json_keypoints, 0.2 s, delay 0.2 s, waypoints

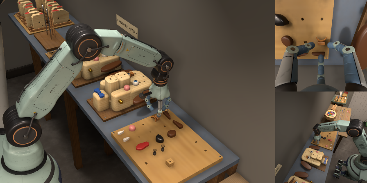R 538 13 50, 0 0 -100, 38 93 0, 41, tips 0 -29 147, 25 14 147, -25 14 147. Base. Camera -16 -933 957, 35 73 -59, 91 -42 2
{"arm": {"points": [538.4, 12.8, 170.3, 526.6, -15.4, 50.3, 549.5, 41.1, 50.3], "thumb": [0.0, -28.5, 146.6], "index": [24.7, 14.3, 146.8], "middle": [-24.6, 14.0, 146.6]}, "base": [0.0, 0.0, 0.000]}

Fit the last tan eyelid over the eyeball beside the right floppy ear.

{"arm": {"points": [537.4, 13.8, 166.3, 525.8, -14.5, 46.4, 548.7, 41.9, 46.3], "thumb": [0.0, -28.3, 146.5], "index": [24.9, 14.3, 146.8], "middle": [-24.1, 14.6, 146.5]}, "base": [0.2, 0.0, 0.000]}
